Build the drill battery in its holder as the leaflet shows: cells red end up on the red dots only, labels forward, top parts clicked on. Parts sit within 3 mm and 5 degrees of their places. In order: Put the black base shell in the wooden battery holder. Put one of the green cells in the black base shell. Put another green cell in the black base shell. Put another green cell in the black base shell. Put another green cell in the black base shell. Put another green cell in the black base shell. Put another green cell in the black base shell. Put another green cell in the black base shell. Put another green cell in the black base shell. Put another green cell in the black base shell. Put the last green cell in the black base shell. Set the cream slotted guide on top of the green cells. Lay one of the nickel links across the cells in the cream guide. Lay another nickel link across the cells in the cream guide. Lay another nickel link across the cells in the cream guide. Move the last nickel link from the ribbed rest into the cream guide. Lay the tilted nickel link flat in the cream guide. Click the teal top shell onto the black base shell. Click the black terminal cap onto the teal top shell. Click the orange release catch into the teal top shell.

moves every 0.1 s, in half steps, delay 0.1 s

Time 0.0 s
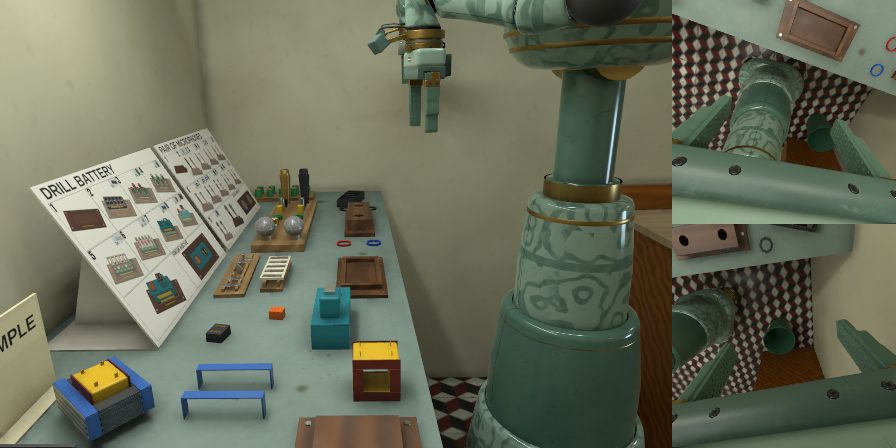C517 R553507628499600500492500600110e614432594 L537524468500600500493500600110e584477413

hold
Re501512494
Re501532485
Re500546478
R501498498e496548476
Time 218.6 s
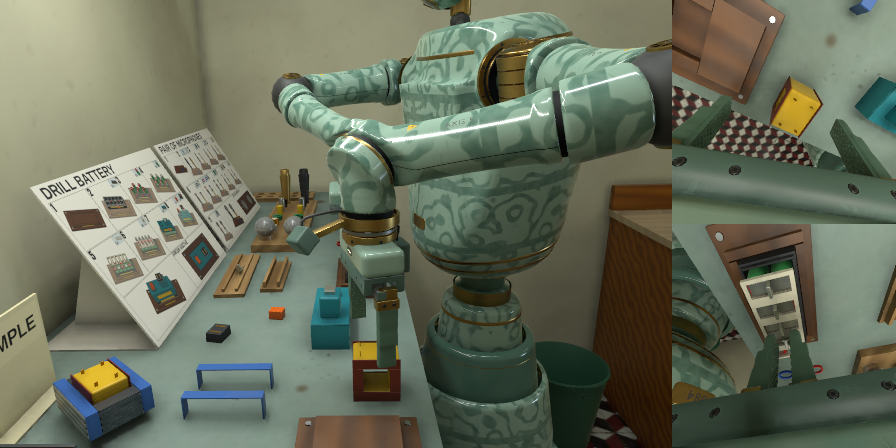C517 R508580483501595532400500503014e474508526 L508579382500600500477500597110e575507360

R401498537487496498500
R398500538487494498500
R399500536487494500500
R399500536487494500500
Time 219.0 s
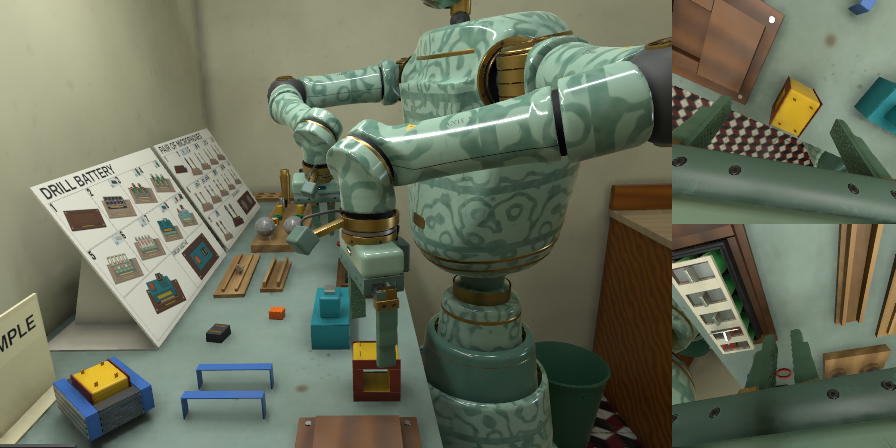C517 R488578490501597523400501499017e469511546 L508579382500600500477500597110e575507360

R399500536487494500500
R397502535486496502500
R397502535486496502500
R401502535486494502500
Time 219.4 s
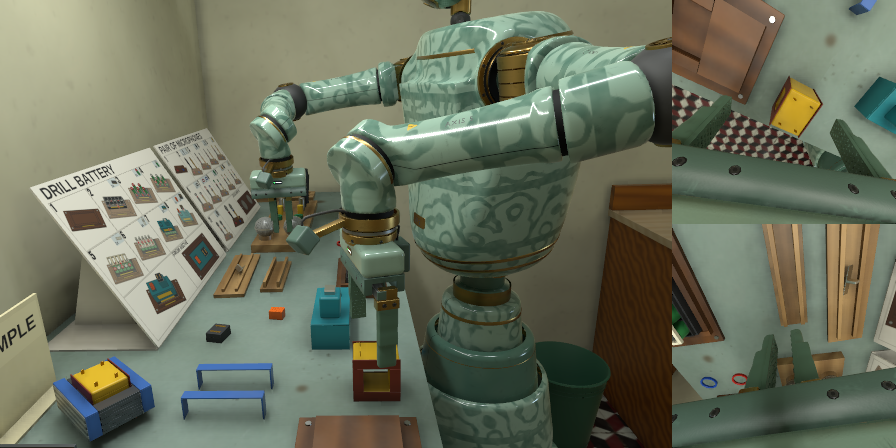C517 R465578498501599512400501494017e470515563 L508579382500600500477500597110e575507360

R409508532486494502500
R424520526486494502500
R456532514e509536513
R488538503496498500500
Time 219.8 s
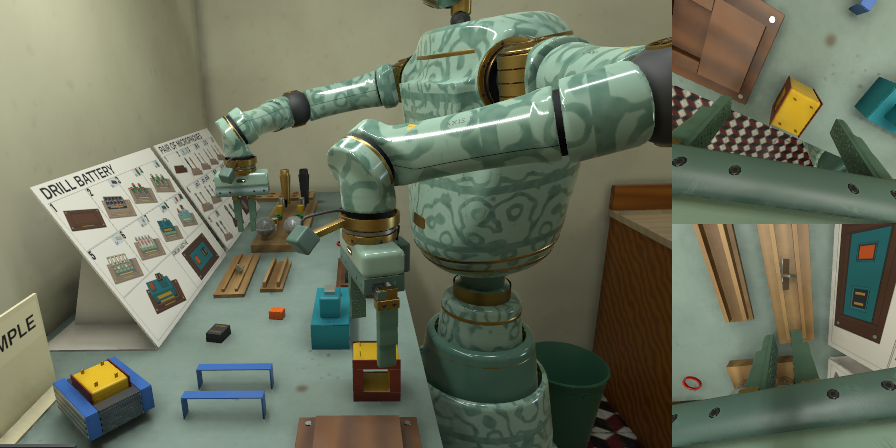C517 R445581505500600502401500490017e472520571 L508579382500600500477500597110e575507360

R502530496497500501500
R502518496
hold
hold
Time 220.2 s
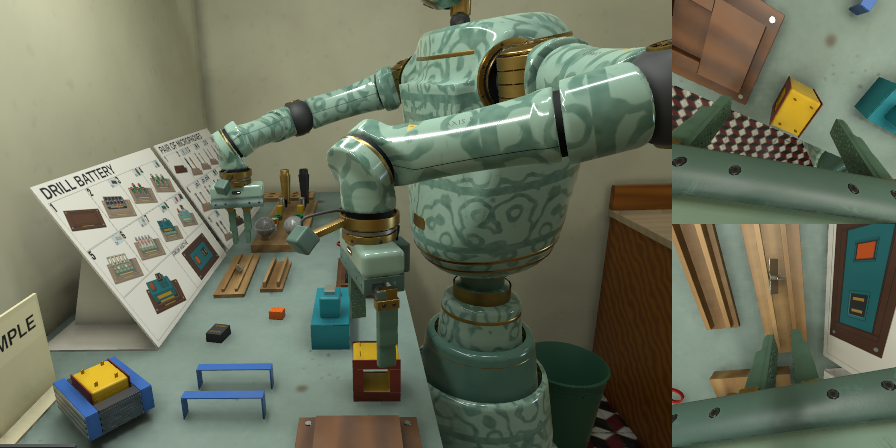C517 R444587505500600500401500489017e473525571 L508579382500600500477500597110e575507360

hold
R502494501500492500500
R502486501500482500500
R500480500500474500500
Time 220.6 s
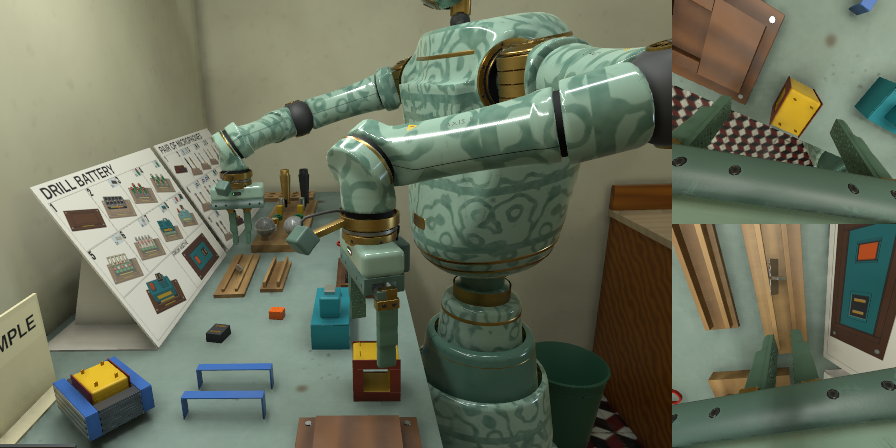C517 R444587505500600500401500487017e473525571 L508579382500600500477500597110e575507360

R499478497500468500500
R501478494500464500500
R502480492500462500500
R500482491500464500500
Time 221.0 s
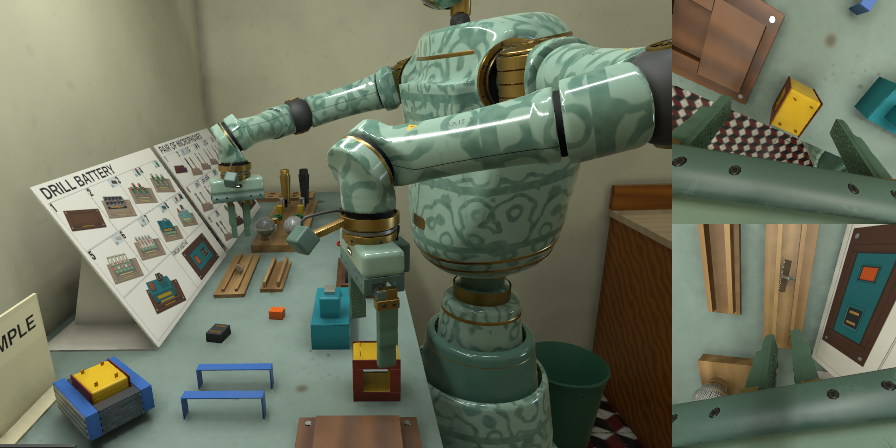C517 R443583505500600500407500464017e472524571 L508579382500600500477500597110e575507360

R499484488501464498500
R497488483501464498500
R496490480500464500500
R499494479498464499500
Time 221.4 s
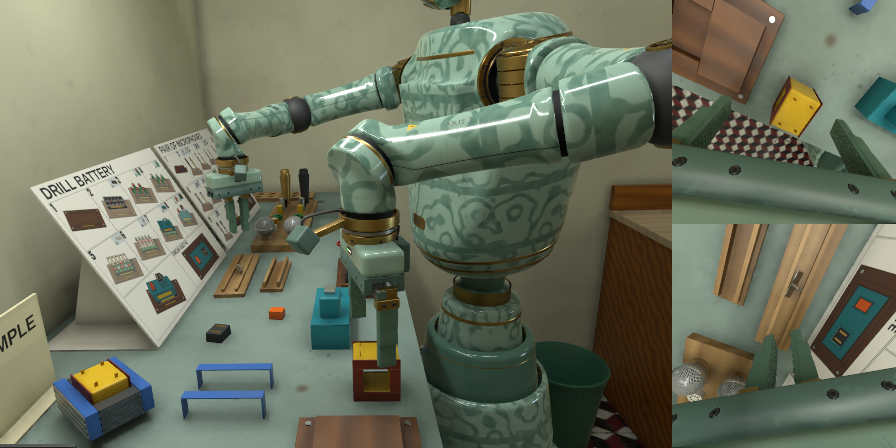C517 R443580502501600500421501439017e472523568 L508579382500600500477500597110e575507360

R497496479498464499500
R497498474500464500500
R497500474500464500500
R497500474499464502500
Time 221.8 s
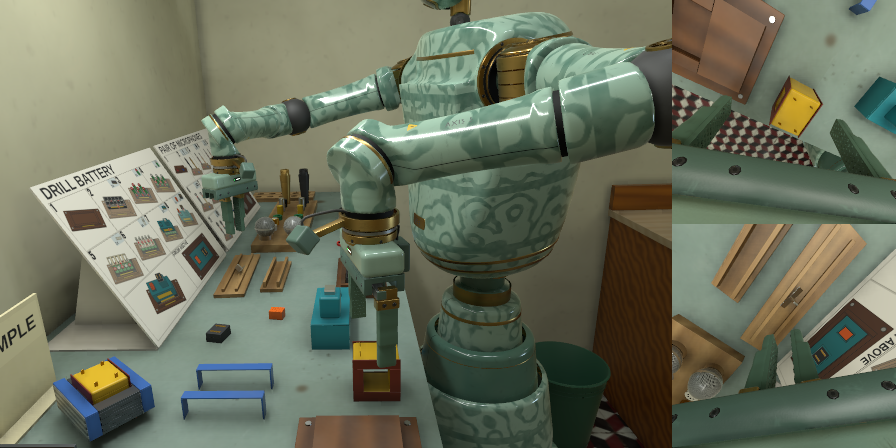C517 R442579497501600500441501419017e471524563 L508579382500600500477500597110e575507360

R498500477499464502500
R498506481498464499500
R500512487498464499500
R499518493500466500500
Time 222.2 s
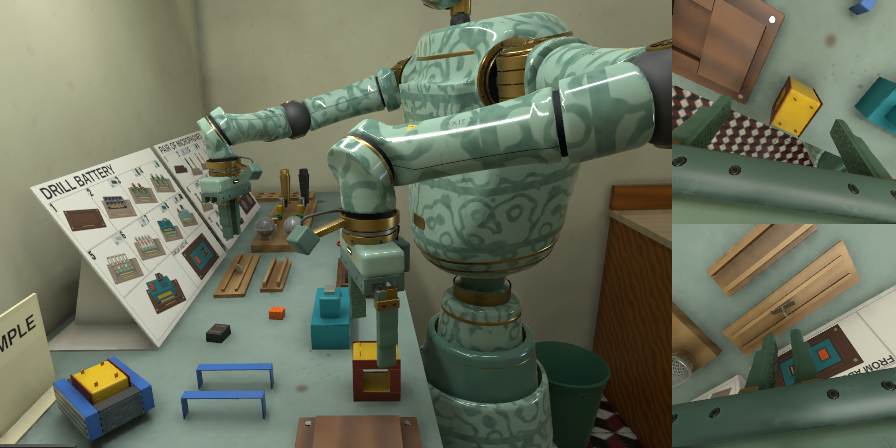C517 R441579491502600500466500406017e471525557 L508579382500600500477500597110e575507360

R501522498500470500500
R502528501500480500500
R500530500499490502500
R500524500
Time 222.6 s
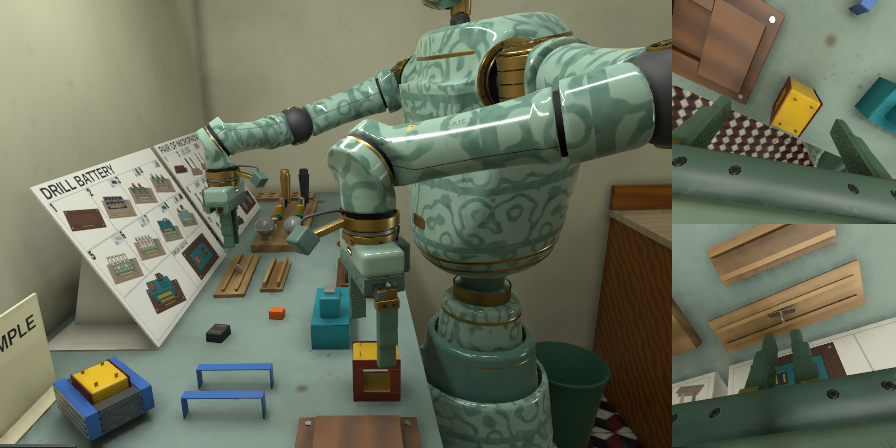C517 R441584490502600500487500401017e473529555 L508579382500600500477500597110e575507360

R502516501
hold
hold
hold
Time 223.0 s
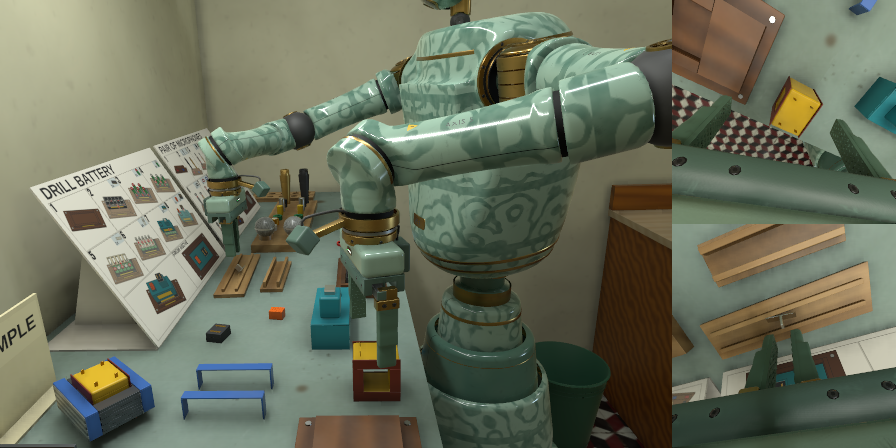C517 R441589490501600500489500401017e473532555 L508579382500600500477500597110e575507360

R501516503500502500500
R501532503500504500500
R502532501
R502524501
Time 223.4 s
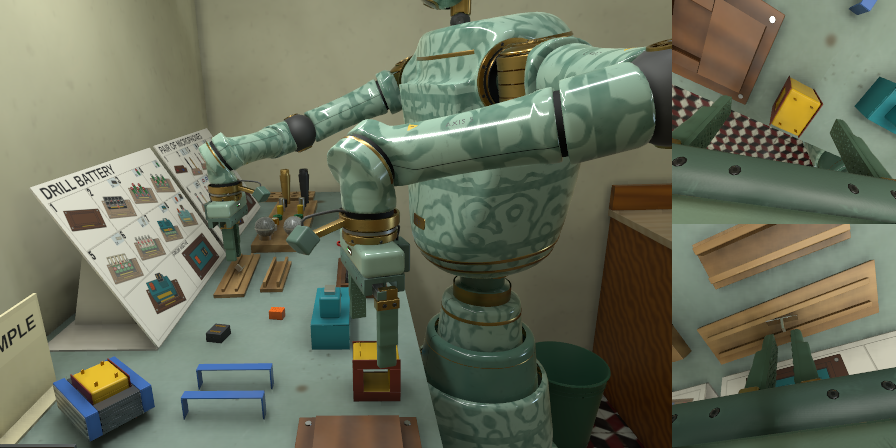C517 R441592491502600500487500401017e474533555 L508579382500600500477500597110e575507360

R502518501
R502510501
R500504500
hold
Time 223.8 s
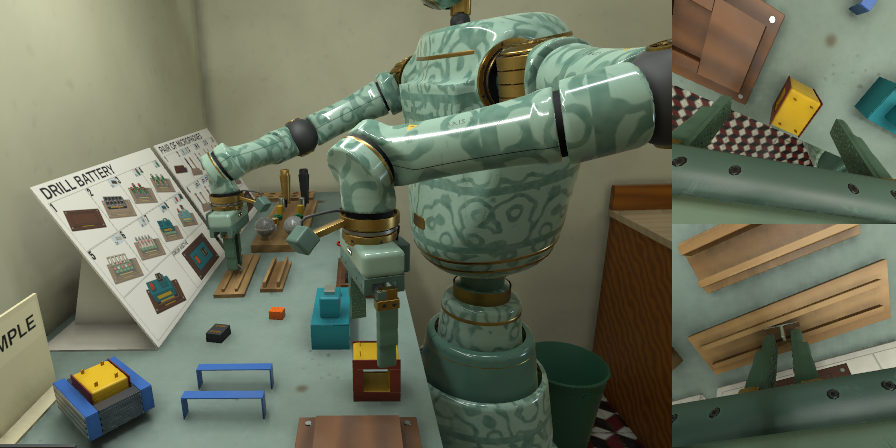C517 R442596491502600500487500401017e475536554 L508579382500600500477500597110e575507360

hold
R502498501500500500483
hold
hold
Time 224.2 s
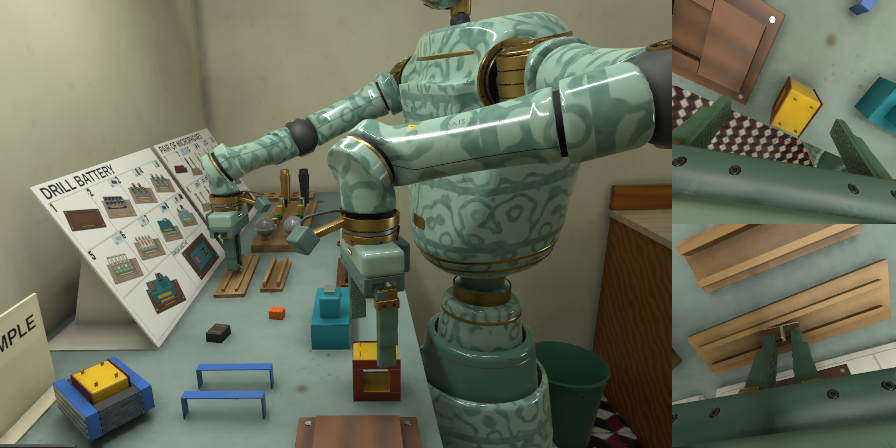C517 R442597491502600500487500401004e475536554 L508579382500600500477500597110e575507360

hold
R500496500
R500480500
R500460500500502500500
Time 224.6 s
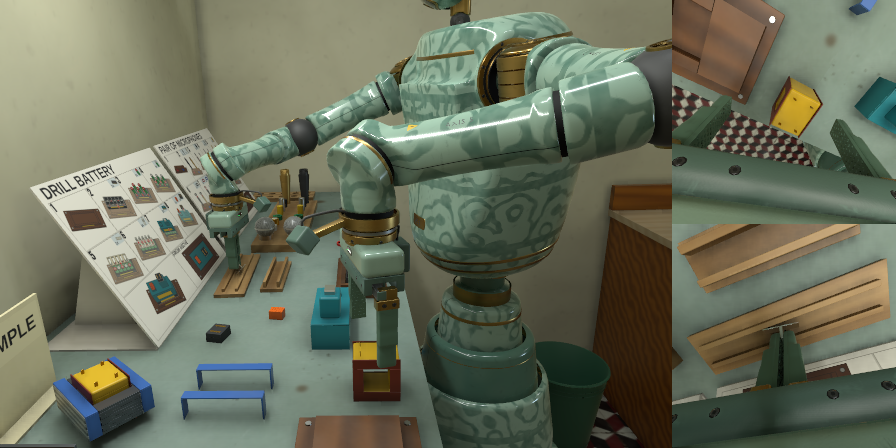C517 R441596491502600500487500401003e475536554 L508579382500600500477500597110e575507360

R502448501500514500500
R504442502500524500500
R507440508500530500500
R516442517500534500500
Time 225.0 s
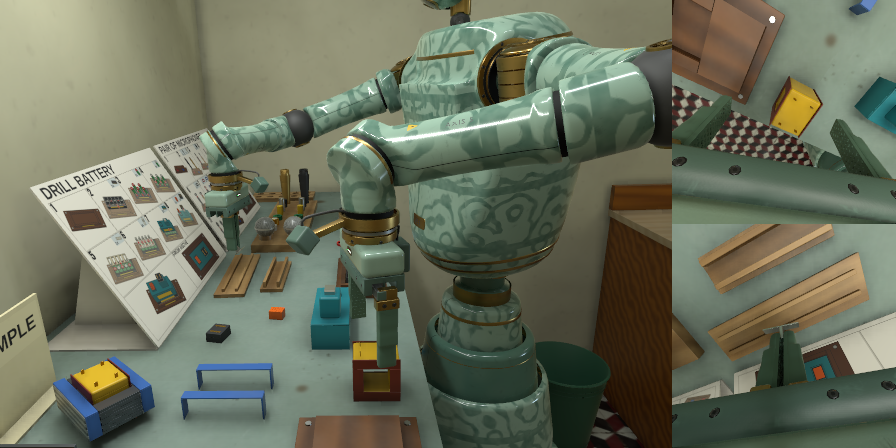C517 R442584491501600499474500403003e473530556 L508579382500600500477500597110e575507360

R530452530501536498500
R542464542501536498500
R547470546501536498500
R547472546501536498500
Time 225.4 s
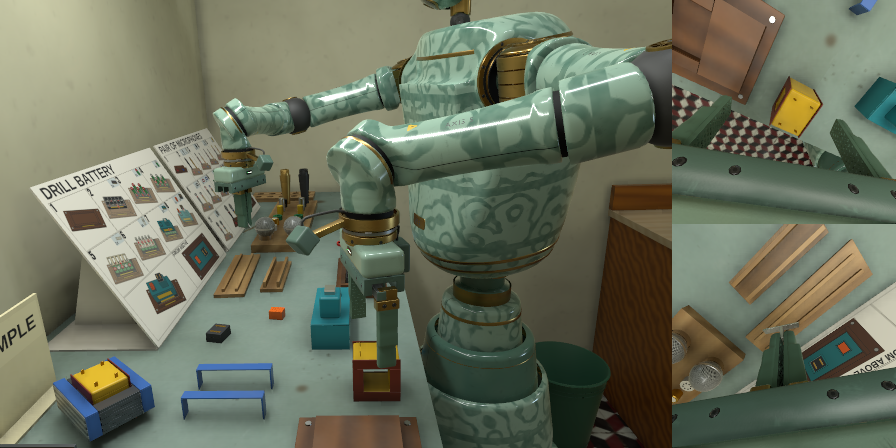C517 R449575498500600499449499414003e471523566 L508579382500600500477500597110e575507360

R541476539501530498500
R530482530501530498500
R516490517502556496500
R506496505501588498500
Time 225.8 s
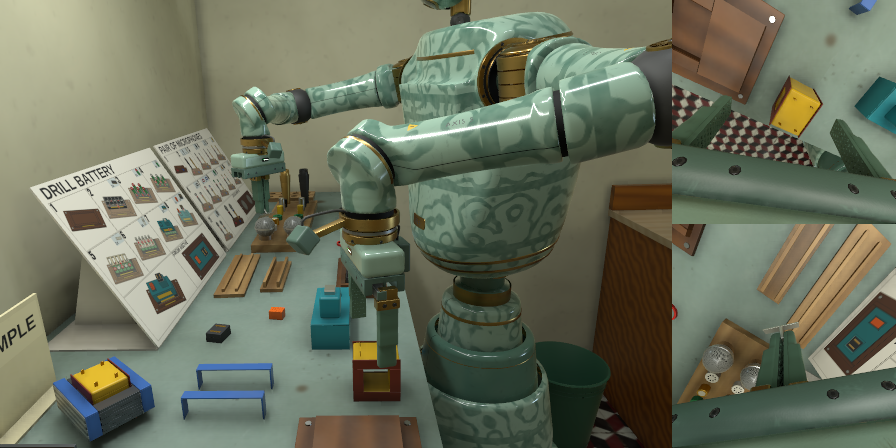C517 R457570506500600499428499431003e472518576 L508579382500600500477500597110e575507360

R502500501503602499500
R500500500503606499500
R500498500500606500500
R500498500500604500500
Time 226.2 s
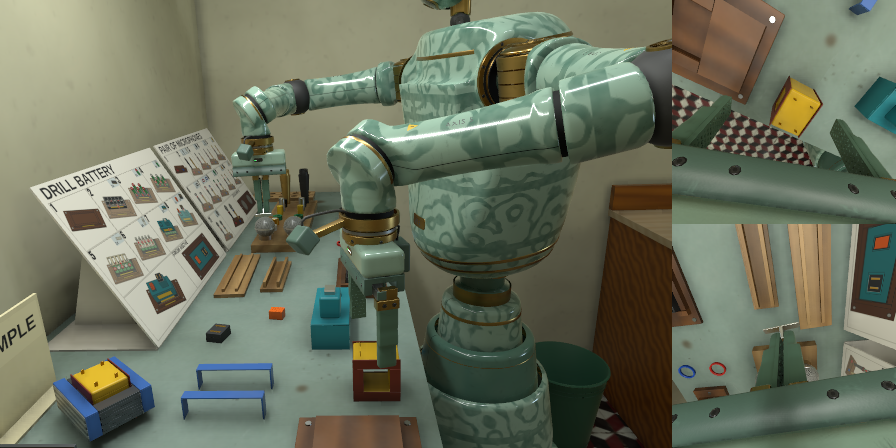C517 R457570506501600500400501502003e471512577 L508579382500600500477500597110e575507360

R502500501500606500500e499482497
R502500501502606501500
R499498502502604501500
R500498500500604500500
